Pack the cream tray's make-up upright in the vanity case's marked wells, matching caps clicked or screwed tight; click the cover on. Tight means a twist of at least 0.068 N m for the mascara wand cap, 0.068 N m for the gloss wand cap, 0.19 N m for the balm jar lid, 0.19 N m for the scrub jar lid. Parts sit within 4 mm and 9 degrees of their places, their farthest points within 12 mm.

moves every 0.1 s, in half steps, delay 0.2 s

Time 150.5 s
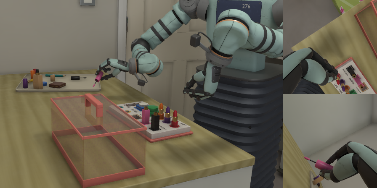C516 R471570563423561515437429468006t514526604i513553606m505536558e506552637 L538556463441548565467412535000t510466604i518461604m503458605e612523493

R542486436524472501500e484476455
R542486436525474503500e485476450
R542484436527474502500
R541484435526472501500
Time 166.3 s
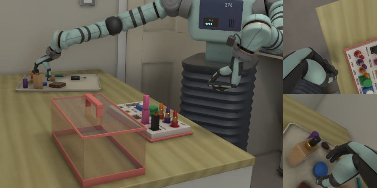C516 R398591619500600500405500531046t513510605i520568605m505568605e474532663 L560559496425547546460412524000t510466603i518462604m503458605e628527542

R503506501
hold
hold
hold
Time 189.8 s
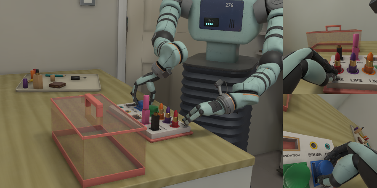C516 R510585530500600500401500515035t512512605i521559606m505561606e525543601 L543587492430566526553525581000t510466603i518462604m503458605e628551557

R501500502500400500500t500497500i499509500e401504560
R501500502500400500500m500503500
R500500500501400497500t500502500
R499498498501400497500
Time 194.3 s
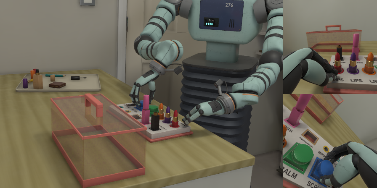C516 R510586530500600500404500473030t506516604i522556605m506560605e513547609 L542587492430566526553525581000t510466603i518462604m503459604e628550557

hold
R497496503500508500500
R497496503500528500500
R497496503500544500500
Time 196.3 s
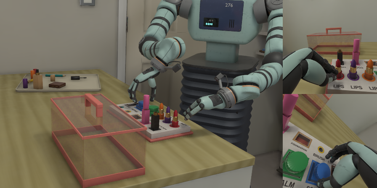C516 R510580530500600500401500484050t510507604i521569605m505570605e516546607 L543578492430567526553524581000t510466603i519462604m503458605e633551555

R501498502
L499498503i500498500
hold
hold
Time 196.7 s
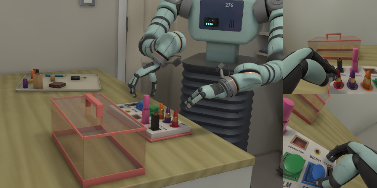C516 R510578531500600500401500484049t513508604i520570605m505570605e516546607 L543574492430567526553524581000t510466603i519462604m503458605e634551555

R502496506
hold
R501498504
hold
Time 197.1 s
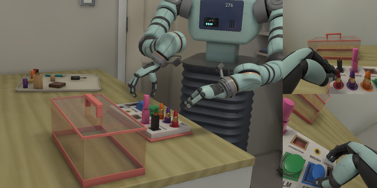C516 R510578531500600500401500484049t513508604i520570605m505570605e516546607 L543575492430567526553524581000t510466603i518462604m503458605e634551555

hold
L501496504
L503494503504498499500
L506492504511494496500
L508490503517488493500
L512488504522484491500
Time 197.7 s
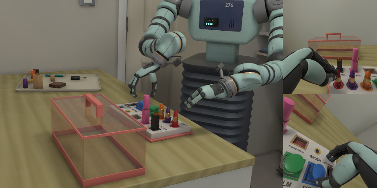C516 R510578531500600500401500484049t513508604i520570605m505570605e516546607 L543574492430567527553522582000t510466603i518462604m503458605e634551555

L513486506526484490500
L512486504528482489500
L512486504530480488500
L512486504530480488500
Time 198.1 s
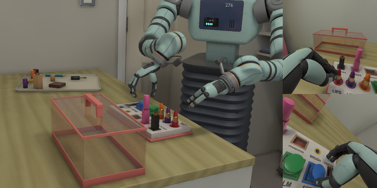C516 R510578531500600500401500484049t513508604i520570605m505570605e516546607 L545572493432566531543503590000t510466603i518462604m503458605e637550553

L512486504528482489500
L513484506528482489500
L515484505528482489500
L512486504530482488500
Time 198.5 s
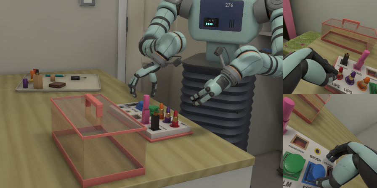C516 R510578531500600500401500484049t513508604i520570605m505570605e516546607 L548570493432564535529479593000t510466603i518462604m503458605e637548551

L512486504530482488500
L512486504528482489500
L513486506528482489500
R501496504 L513486506528482489500
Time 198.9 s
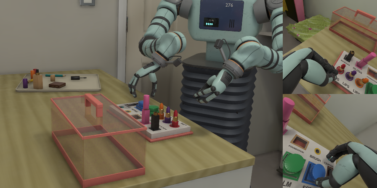C516 R510578531500600500401500484049t513508604i520570605m505570605e516546607 L551567494432561540513456589000t510466603i518462604m503458605e636545549

L514486503530482488500
L514486503530482488500
L513486506527482487500
L513486506527482487500
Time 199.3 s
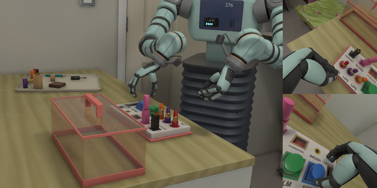C516 R510578531500600500401500484049t513508604i520570605m505570605e516546607 L554565494431557544497437578000t510466603i518461604m503458605e635540546

L513488506528482489500
L512486504528482489500
L515486505530482488500
L513486506528482489500
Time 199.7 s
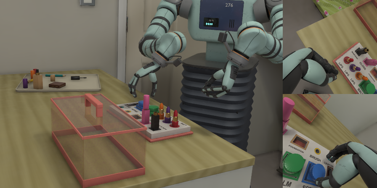C516 R510578531500600500401500484049t513508604i520570605m505570605e516546607 L556563495429554546481423561000t510466603i518461604m503458605e633535544

L513486506528482489500
L513486506528482489500
L511488506524484491500i500499500
L510490505518488491500
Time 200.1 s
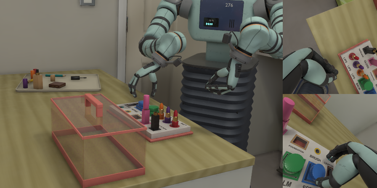C516 R510578531500600500401500484049t513508604i520570605m505570605e516546607 L559560496427549547467414538000t510466603i518461604m503458605e630530542

L508492503512492493500
hold
hold
hold
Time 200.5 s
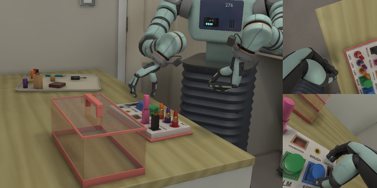C516 R510578531500600500401500484049t513508604i520570605m505570605e516546607 L561559496425547547460412524000t510466603i518462604m503458605e629527541

Ri500502500
Rt500496501i498506501m500490496
Rt500489501i496513501m499474483
Rt500484499i495515499m500469468
Rt500486498i494512497m501479465
Rm501492476
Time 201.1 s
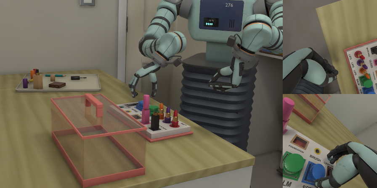C516 R510578531500600500401500484052t513501605i518580606m504551594e516546607 L561559496425547547460412524000t510466603i518462604m503458605e629527541

Ri498503499
Rm500499496
hold
R498496505t500504501i500496501
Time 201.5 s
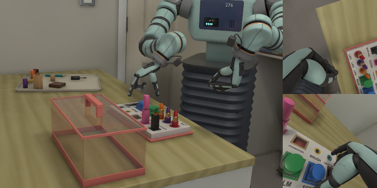C516 R510578531500600500401500484061t513490603i513589604m505537564e516546607 L561559496425547547460412524000t510466603i518462604m503458605e629527541

R482498520503494503500m500500499
R462498541509486505500i500497501
R442498559510480509500
R429498571513474512500e429506564
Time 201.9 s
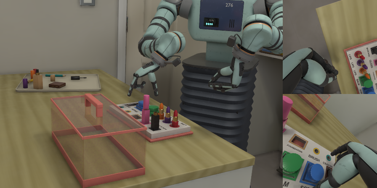C516 R507578534498600502402499480056t512493604i513586605m505536563e512548611 L561559496425547547460412524000t510466603i518462604m503458605e629527541

R424498575516472513500e421496572
R424498575515472511500e424488575
R424498575515472511500e425480579 L501496504
R424498575516472513500e431470581
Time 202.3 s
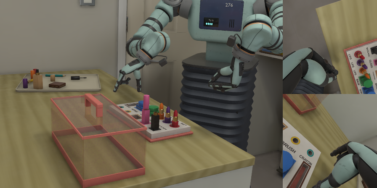C516 R491578549488599510408493461055t513494604i513585605m505536562e496549627 L561559496425547547460412524000t510466603i518462604m503458605e629527541

R425498577516474513500e437464585
R425496577513474512500 Li500498500
R424498575513472512500
R424498575515472511500
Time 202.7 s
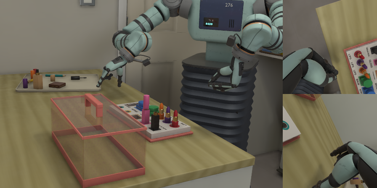C516 R473578565475595517420490441054t513494604i513585605m505536562e481541647 L561559496425547547460412524000t510466603i518462604m503458605e629527541

R425498577516472513500 Li501498500
R427498576514472514500
R426498574513472512500e479430573
R426498574515472511500e485426566
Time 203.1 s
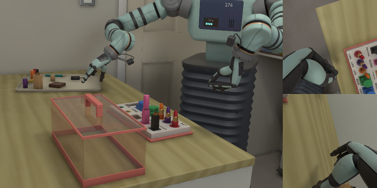C516 R455579582462590520436490424054t513494604i513585605m505536562e473529667 L560559496425547547460412524000t510466603i518462604m503458605e629527541

R425498577515472511500
R427498576513474512500
R428498575513474512500
R431498572513474512500
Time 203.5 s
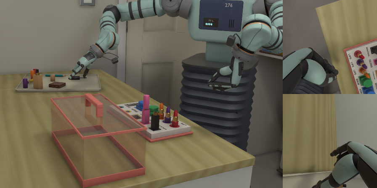C516 R437579599449584520455494411054t513494604i513585605m505536562e471512681 L560559496425547547460412524000t510466603i518462604m503458605e629527541

R445506558510478509500
R464512540507486506500
R484508519503494503500
hold
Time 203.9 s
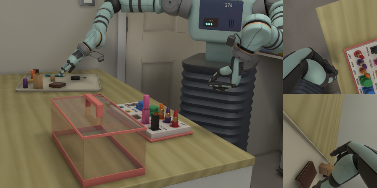C516 R423580612439577518472499404054t513494604i513585605m505536562e472504687 L561559496425547547460412524000t510466603i518462604m503458605e629527541

Li500498500
R504496500500500500500
R503498501t500504500i500497500
R496514501t500506500i500494500
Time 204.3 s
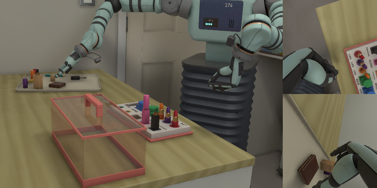C516 R421581613438577517473500404054t513494604i513585605m505536562e472505687 L560559496425547547459412524000t510466603i518462604m503458605e629527541

R490532502t500506500
R484542504t500502500i500499500
R485544506501502502500t500507501i500494501m500500499
R490532506t500501500i500498500m500501500
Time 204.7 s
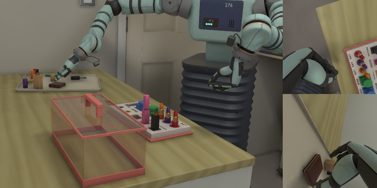C516 R419588614439577517473500404046t513500604i513580605m505536562e472511686 L560559496425547547459412524000t510466603i518462604m503458605e629527541

R495518504m500500501
R501506502m500500501
Rt500499500
hold
